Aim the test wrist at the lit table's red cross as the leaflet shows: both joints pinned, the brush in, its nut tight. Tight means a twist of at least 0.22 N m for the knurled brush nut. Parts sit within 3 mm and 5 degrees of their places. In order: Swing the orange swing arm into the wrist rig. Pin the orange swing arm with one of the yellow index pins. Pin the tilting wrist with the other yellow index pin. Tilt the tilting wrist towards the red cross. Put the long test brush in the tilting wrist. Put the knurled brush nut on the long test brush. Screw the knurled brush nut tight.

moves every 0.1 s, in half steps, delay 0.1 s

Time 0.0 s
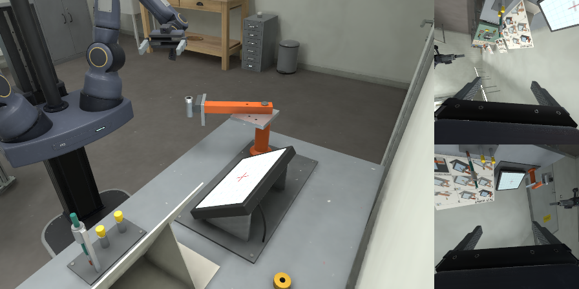C534 R355578399599517500502488599110e306509449 L454572486487510401599498487110e408510555

hold
B501504501
B505515504
R503498503 L503500503 B510529508
B515542511
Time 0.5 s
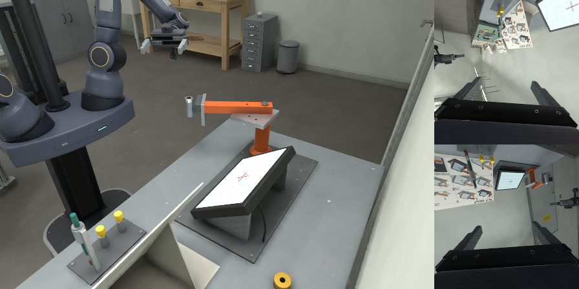C534 R358578401599517501501488599110e308509450 L457572488488511401599497487110e410510556

B517551514
B519557515
B519559516
B518554515
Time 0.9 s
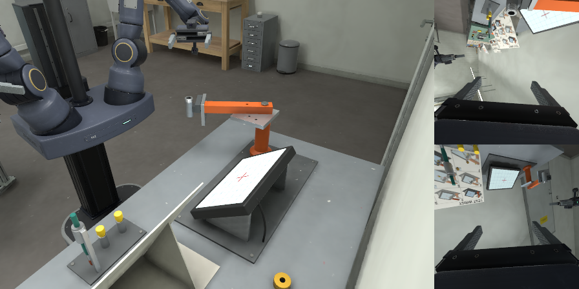C534 R383578412598517505497488599110e329509459 L478572504492510401600498491110e427510568

R499500501 B515545512
B512535509
B507520505
hold
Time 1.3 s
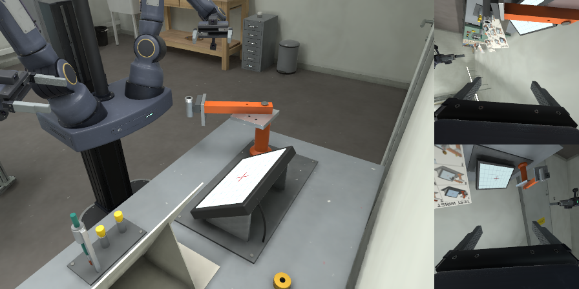C534 R403578423598517508494488599110e348509468 L495573517495510401600498495110e443510581

hold
hold
hold
hold
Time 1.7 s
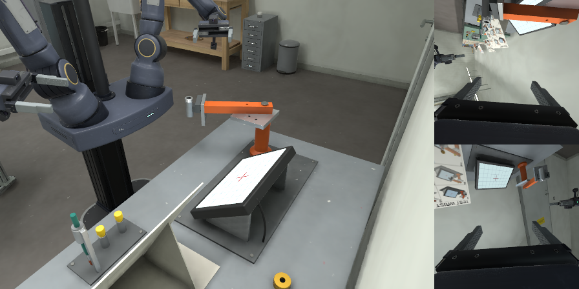C534 R403578423598517508494488599110e350509469 L495572517495510401600498495110e444510582

hold
hold
R506512497490490504500 L497506497503510489500
R513524493477482508500 L496512493506520475500
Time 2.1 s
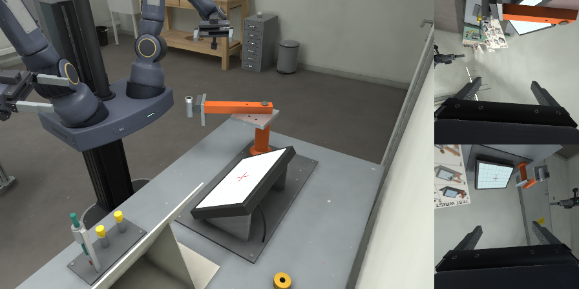C534 R403578423598517509493488599110e350509469 L495573517495511401600497494110e444510582

R517530489472478511500 L497516489507524470500
R517530489472478511500 L499516490507524470500
R516530490473478513500 L497516492507524470500
R516530490473478513500 L497516492506524469500
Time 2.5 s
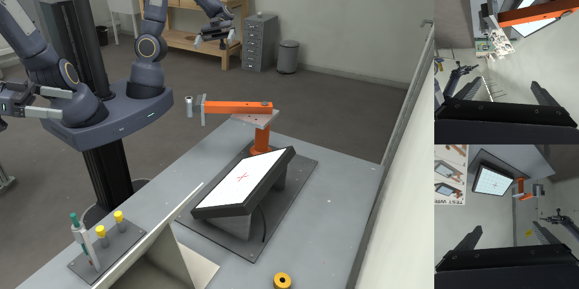C534 R407585421594528520477507597110e351510462 L495576515481518404595477477110e450511582

R514530489473478513500 L497516492506524469500
R514530489472478511500 L497516492507524470500
R514530489472478511500 L497516492507524470500
R514530489472478511500 L497516494507524470500
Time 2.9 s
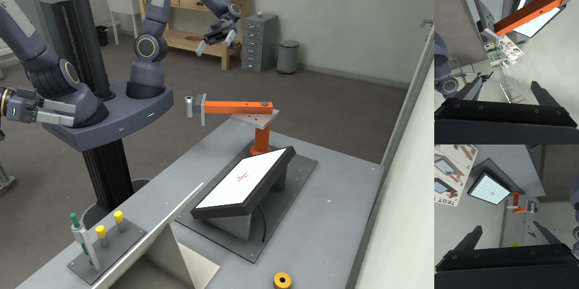C534 R410591418587540528461523589110e352512457 L494579513469528409582459460110e454512581

R513530487473478513500 L497516494507524470500
R513530487473478513500 L499516493507524470500
R513530487472478511500 L499516493507524470500
R513530487472478511460 L499518493507524470460
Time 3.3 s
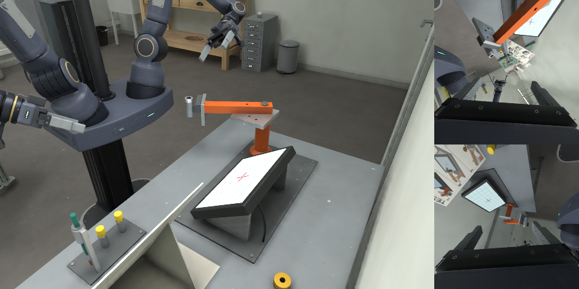C534 R413598415578553532445535576110e353513452 L494583511461540417563446444110e457513580

R513530487472478511460 L500518494506524469460
R513530487472478511460 L500516494506524469460
R513530487473478513500 L500516494507524470500
R514530486473478513460 L500516494509524469460
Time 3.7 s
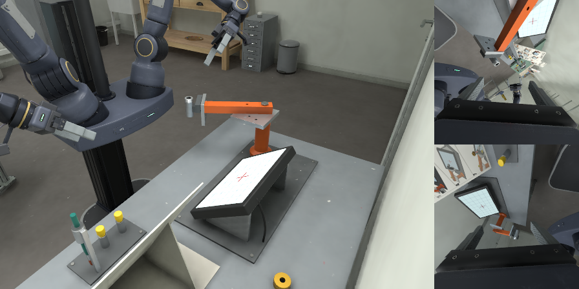C534 R416604412568566532431544557098e355514449 L495587510458553427539437432092e459513579

R511528486473478510460 L501516493507524470460
R511530486472476511464 L500516494506524469460
R513530484472478511500 L501518496507524470460
R513530484472478511500 L503518497509524469460
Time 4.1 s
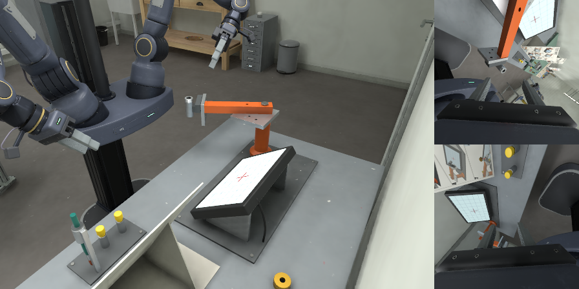C534 R419611409557577529419547536041e358515445 L495591508459566437512435425066e460513578

R511528486472478511500 L503516494507524470460
R513526484472478511500 L503516494506524469462
R513528484473478513500 L503516494506524469500
R511528483473478513500 L503516494507524470500
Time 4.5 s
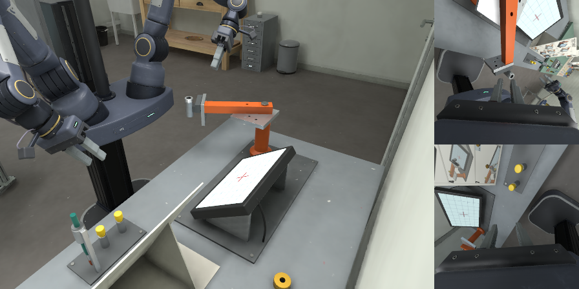C534 R422617405546586520411545513040e360516443 L496595507464577448485440422009e460513577

R511530483472478511500 L503516494507524470500
R511530483472478511500 L504516496507524470500
R511528483472478511500 L504516496507524470500
R513528484472478511500 L504516496506524469500
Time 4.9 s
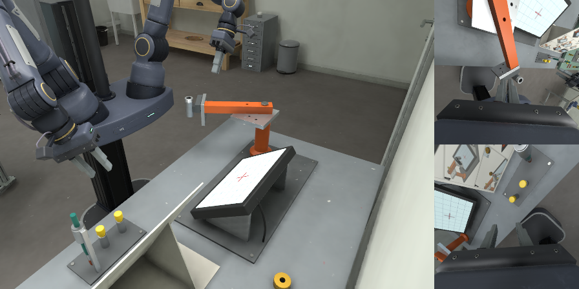C534 R425623401536593509408537490040e364517440 L497598505473586457459450424003e460513577

R511528486472478511500 L504516496506524469500
R510528484472478511500 L506514494507524470500
R511528483472478511500 L506514494507524470500
R511530483473478513500 L504516496507524470500
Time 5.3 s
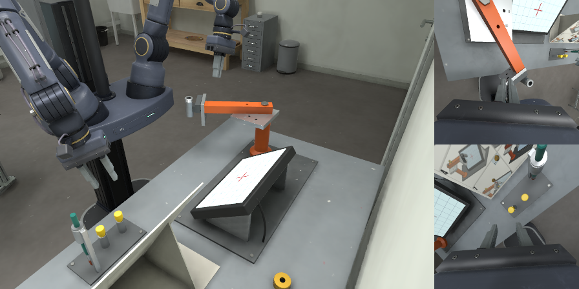C534 R428630398528596495409525468040e370518438 L499602504486593465437465431003e459512576

R511528486473478513500 L506516497506524469500
R509528486472478511500 L506516497506524469500
R509530486472478511500 L507514496506524469500
R507532487473480510500 L504514496507522470500
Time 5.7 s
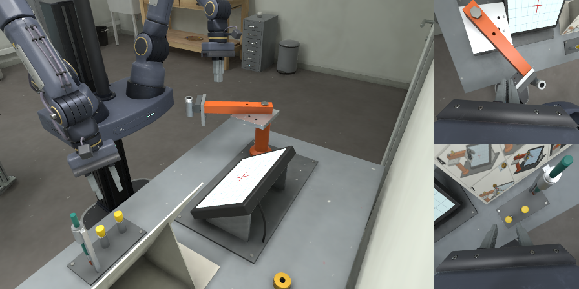C534 R430636394522596481414510450040e378519437 L500605503501596471420483442003e458512576

R509538492482486507500 L504522496506520475500
R504542496492494503500 L503528494504514482500
R500538497 L500530497503508489500
R497526500 L500524500
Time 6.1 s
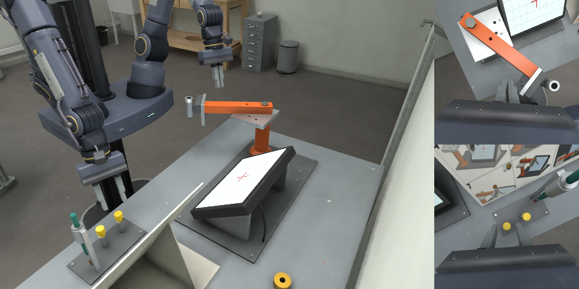C534 R432644393520594472418500443040e391521437 L501610501513596474412499453003e459512574

R499512501500500500500
L499504501
R499500501
hold
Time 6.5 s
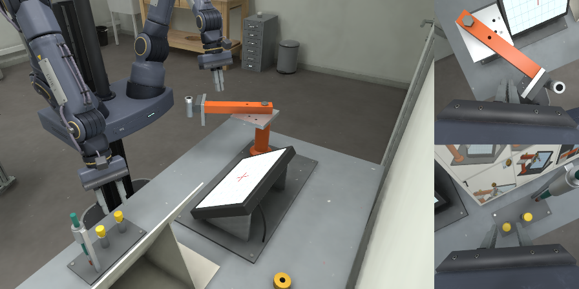C534 R432647393520594472418500442040e394523436 L501613502514595474412500453003e461512573

hold
hold
R500496503 L499498504
L499496504
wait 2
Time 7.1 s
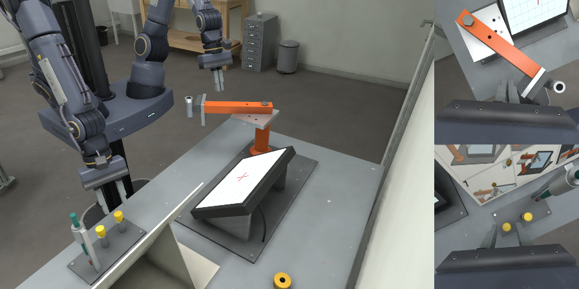C534 R432647393520594472418500442040e394523436 L501613502514595474412500453003e461512573

hold
R499516501 L496522493499498501500
R499532501 L490542484499494501500
R499540501 L489546475500492500500
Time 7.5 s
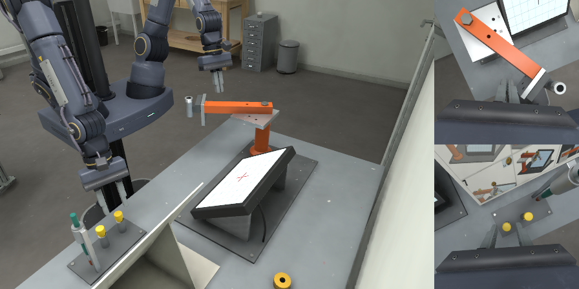C534 R432649393520594472418500443040e395524435 L501616501514595474412499452003e462513572

R500534500 L489534469499492499500
R499526501497498500500 L487520467499490499500
R499516501497498500460 L487506465499490499500
R499508501 L489500455499488499500
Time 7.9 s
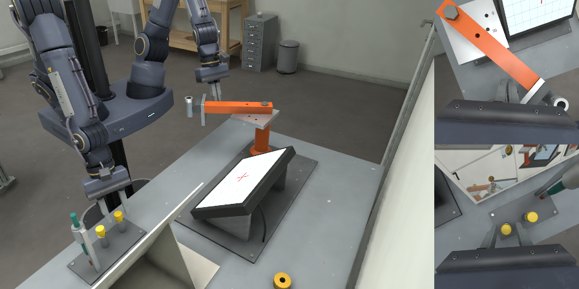C534 R432656393520594472419499442040e401528433 L499622494516595474416500446003e467514565

L493498445499486499500
L496498434499482499500
L502498428496480499500
L510498425496480499500
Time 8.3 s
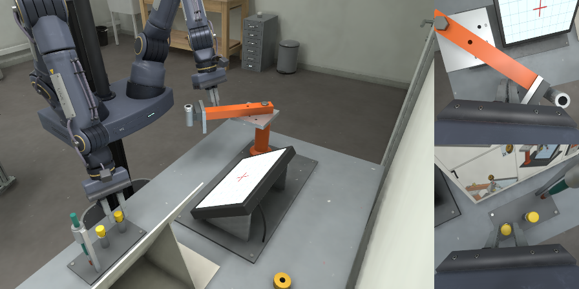C534 R432657393520594471419499442022e403529433 L498622482520595476422500437003e469515555

L516498425497480497500
L523498429497480497500
L527500436497480497500
L531500444496482499500
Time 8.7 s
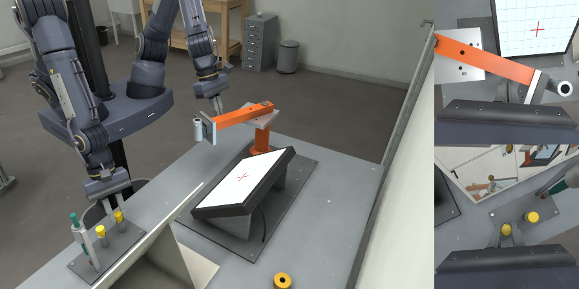C534 R432657393520594471419499442020e403529433 L502622467525594477432500426003e470517541

R500496503 L533500451499484499500
R500480503 L530498459499486499500
R499464501 L526498469499488499500
R497452503 L520498480499492499500
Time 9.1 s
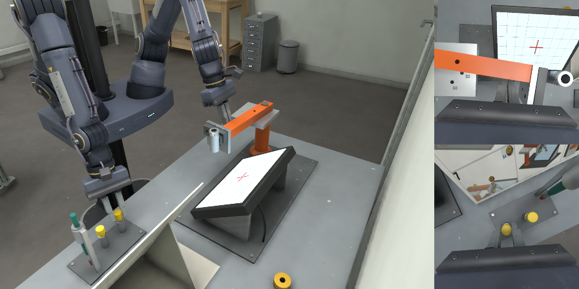C534 R432654393520594471419499442020e402528433 L508622457528594480441500419003e472521531

R499448504 L516498487499494499500
R500452503 L510498493
R500462503 L506498497499498499500
R500478500
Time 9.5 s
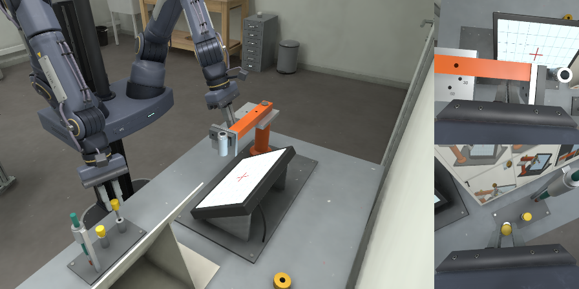C534 R432645393520594471419499442020e393522437 L511622454529594480444500417003e473523527

R500492500
hold
hold
R516478516500496500500 L487482516500502500500
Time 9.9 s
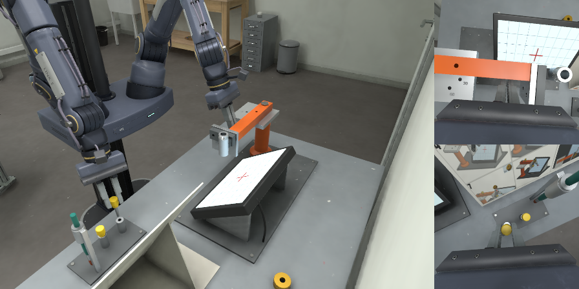C534 R432643393520594471419499442020e391521438 L511622454529594480445500417003e473523527

R534456528500490500500 L477464531500504500500
R551434540500484500500 L481460561500514500500
R561424547500480500500e465478524 L497466585501526501500
R568418551500478500500 L514474602501532501500
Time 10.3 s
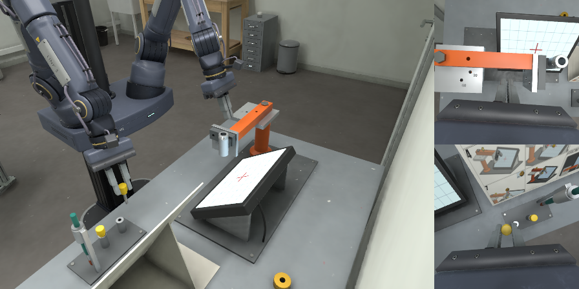C534 R439633398522594473424500435020e388518442 L508616462528593478439500421003e471519535

R569416550500478500500 L522482602501532501540
R568418551500480500500 L528488602501532501540
R568420551500480500500 L529490600501532501540
R571424554500478500500 L531490602501532501540
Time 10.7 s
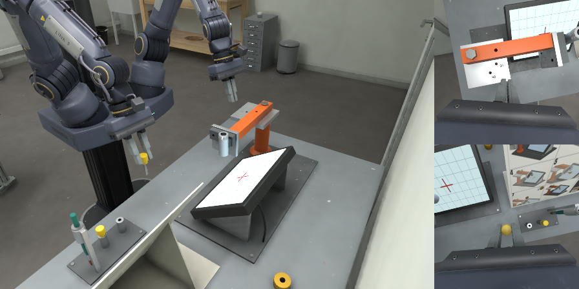C534 R454616409526594477434499425020e382514447 L513613483522594473422500437003e471515556

R572430555500478500500 L531490599501532501540
R576440560501480499500 L529492595503530500540
R583446564501478499500 L528492593503530500540
R585458568500478500500 L522492582501526501540
